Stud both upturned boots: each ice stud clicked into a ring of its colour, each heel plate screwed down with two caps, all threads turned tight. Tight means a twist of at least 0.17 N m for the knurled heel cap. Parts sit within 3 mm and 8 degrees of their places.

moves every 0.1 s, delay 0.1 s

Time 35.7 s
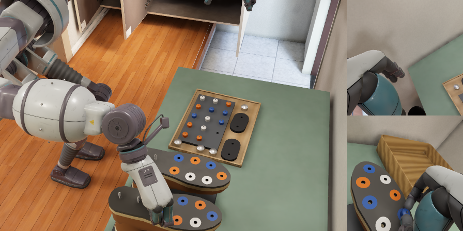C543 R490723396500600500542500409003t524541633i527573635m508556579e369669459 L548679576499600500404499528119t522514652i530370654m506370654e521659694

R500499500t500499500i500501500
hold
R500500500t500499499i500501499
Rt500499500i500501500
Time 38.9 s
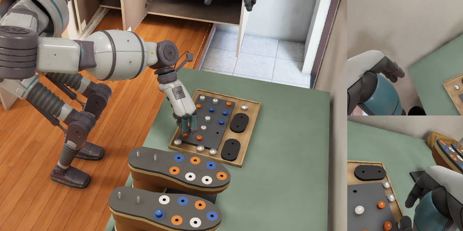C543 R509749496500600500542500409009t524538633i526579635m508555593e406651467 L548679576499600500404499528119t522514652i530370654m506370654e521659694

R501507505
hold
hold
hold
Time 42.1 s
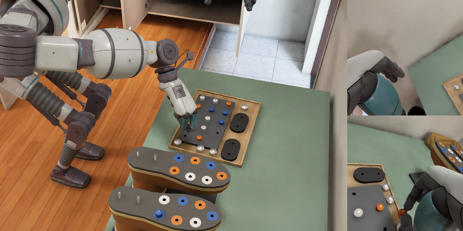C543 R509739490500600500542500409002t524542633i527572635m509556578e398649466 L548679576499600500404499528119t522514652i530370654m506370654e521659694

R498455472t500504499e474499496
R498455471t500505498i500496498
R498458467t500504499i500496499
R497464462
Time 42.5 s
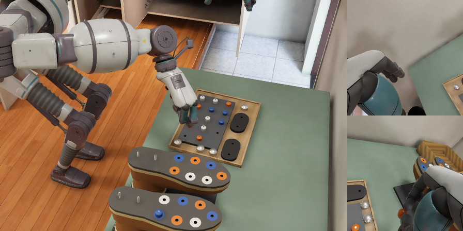C543 R508721478500600500542500409001t524542633i527572635m509555579e387649464 L548679576499600500404499528119t522514652i530370654m506370654e521659694

R497472456
R497481451
R497491448t501504498i501496498
R496498447t501505497i501495497
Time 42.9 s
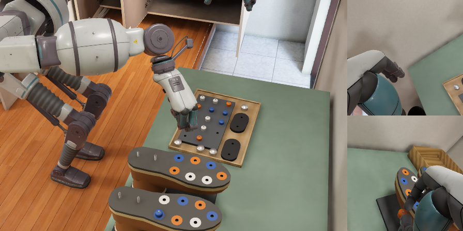C543 R506712458500600501542501409001t524542633i527572636m509555579e380652463 L548679576499600500404499528119t522514652i530370654m506370654e521659694

R496501447t501506497i501494497
R496502447t501507497
R497502446t501508496i501493496m500501499e495513496
R497502446i501492496
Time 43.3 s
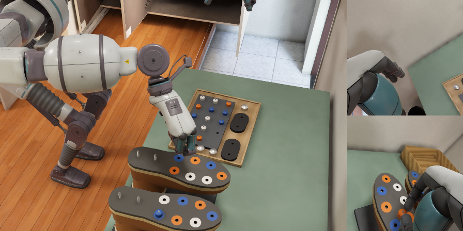C543 R504712435500600501542501409001t524542633i527572636m509556579e377657461 L548679576499600500404499528119t522514652i530370654m506370654e521659694

R496503446t501509496i502491496
R496502447
R497502447
R497502448
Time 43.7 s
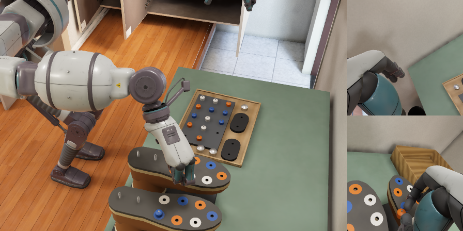C543 R502713412500600501542501409001t524543633i527572636m509556578e377659461 L548679576499600500404499528119t522514652i530370654m506370654e521659694

R497502451
R498501457
R499501469
R499501482
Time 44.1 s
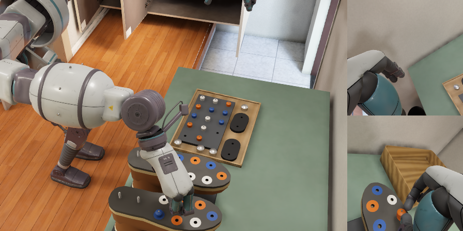C543 R501714394500600501542501409001t524543633i527572637m509556578e382659461 L548679576499600500404499528119t522514652i530370654m506370654e521659694

R500500492
Rt501505498i501493496
Rt500503499i500495497
Rm500499501
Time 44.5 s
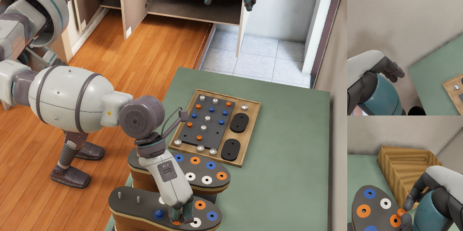C543 R501714392500600500542500409001t524543633i527572636m509556578e382659461 L548679576499600500404499528119t522514652i530370654m506370654e521659694

R500501500499500499500
R499502500500500496500
R498504500501500493500
R496507499501500488500
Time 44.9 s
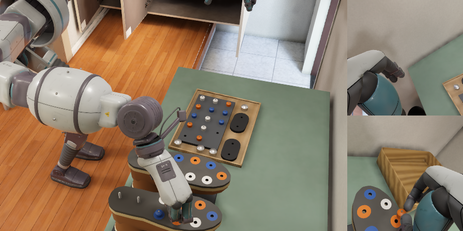C543 R501715392505600500542498409001t524543633i527572636m509555579e379661460 L548679576499600500404499528119t522514652i530370654m506370654e521659694

R495510498501500484500
R494511498502500482500t501504498
R494511499502500482500t501505498i501494497
R496510500501500486500t501506497
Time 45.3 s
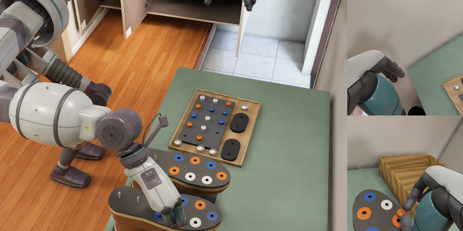C543 R500719392529596502540489409001t525543633i527572636m509555579e365674458 L548679576499600500404499528119t522514652i530370654m506370654e521659694

R498509500500500491500t501507497i502493496
R500508500500500495500t500506497i501494496m500501499
R500509500t500504499i501496498
R500505500
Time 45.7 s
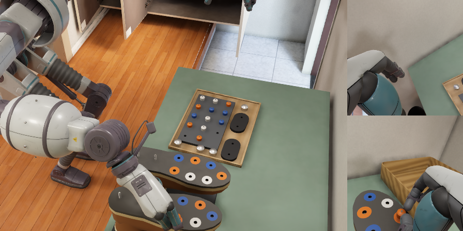C543 R499722392537593502539486409001t524543633i527572636m509556579e361680458 L548679576499600500404499528119t522514652i530370654m506370654e521659694

R500502500m500500501
hold
hold
R500500500t500502499i500498499
Rt500499500i500499500m500500499
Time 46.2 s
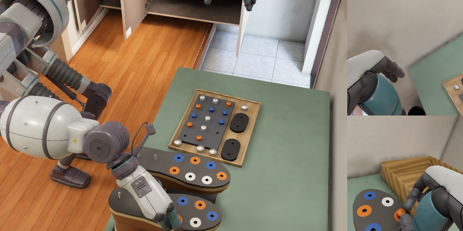C543 R499722392537593502539486409001t524543634i527572636m509556579e361680458 L548679576499600500404499528119t522514652i530370654m506370654e521659694

Ri500501500
hold
Rt500498500i500502500
Rt500496500i499505500m500499505
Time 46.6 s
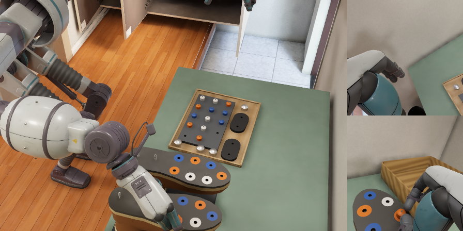C543 R499722392537593502539486409002t524542634i527572636m509556579e361680458 L548679576499600500404499528119t522514652i530370654m506370654e521659694

Rt500493500i499508500m500498509
R500499501t500495500i499507499m500498509
R500493501m500500508
R500487502500500501500t500501500i500500499m500500506
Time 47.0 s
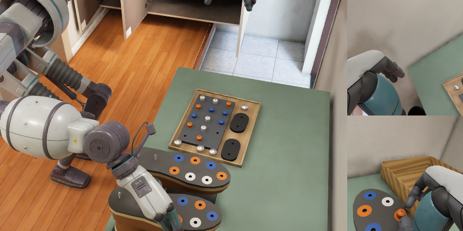C543 R499722392537593502539486409011t524536633i526580636m509554587e361680458 L548679576499600500404499528119t522514652i530370654m506370654e521659694

R504482513500500502500i500499500
R509482527500500504500
R515486541500500506500
R519494550500500507500e514482501
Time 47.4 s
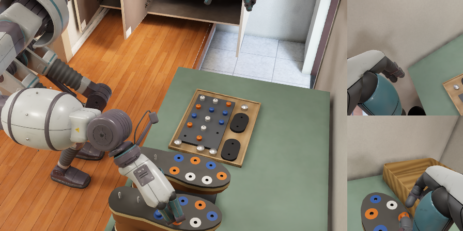C543 R502715399534594502540487409010t524537633i526580635m509554592e363675458 L548679576499600500404499528119t522514652i530370654m506370654e521659694

R520498554499500508500e519481501
R519500554500500508500
R520498554500500508500
R519499554500500508500m500500501
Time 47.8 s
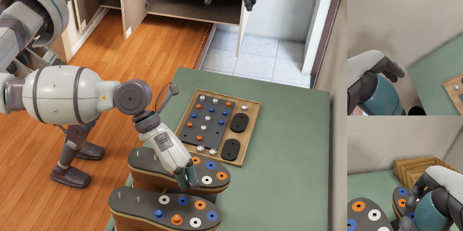C543 R510714422523597501540491409009t524537633i526580635m509554592e372666459 L548679576499600500404499528119t522514652i530370654m506370654e521659694

R520498554500499508500
R520499553500499509500
R520499553500500509500
R519500554500500508500e538472513
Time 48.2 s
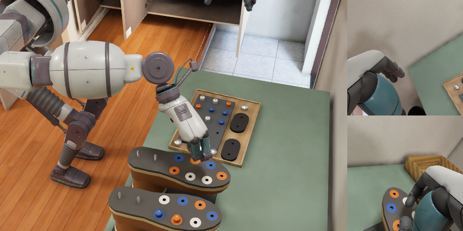C543 R518714444512599500542495409009t524537633i526580635m509554593e386652463 L548679576499600500404499528119t522514652i530370654m506370654e521659694

R519503554500500508500e540477514
R519509553500500508500e542478516
R518516551500500505500
R517523548
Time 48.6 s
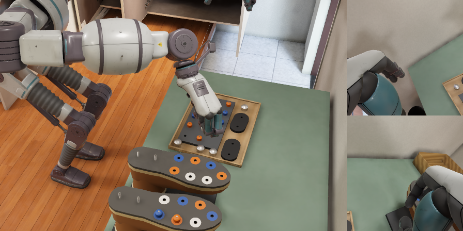C543 R525716467501600499542499409009t524537633i526580635m509554593e403643469 L548678576499600500404499528119t522514652i530370654m506370654e521659694

R515529545
R515532543
R514535542
R514536542
